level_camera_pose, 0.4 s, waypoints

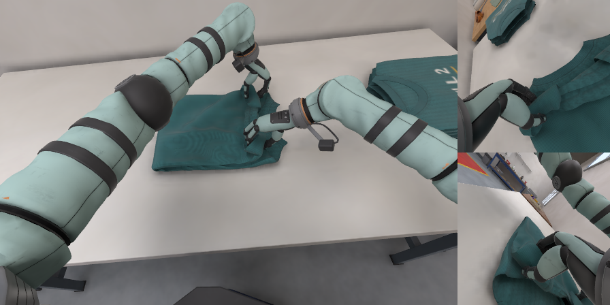R 41 432 328, -30 95 3, -95 -31 11, 19, tips 12 23 104, 19 55 105, 4 55 105. L 39 432 510, -30 95 -7, -93 -31 -22, 19, tips 13 -23 104, 18 -55 105, 4 -55 105. Base. Head 18 42. Camera 1269, -6 81 58, 100 7 0
R510608332470595503405469511019t500500500i500500500m500500500 L510608378470595493407469478019t500500500i500500500m500500500 B500500500 E500500

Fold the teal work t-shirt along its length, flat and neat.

R510608332470595503405469511022t501499500i500502500m500502500 L510608377470595493407469478021t500501500i500499500m500498500
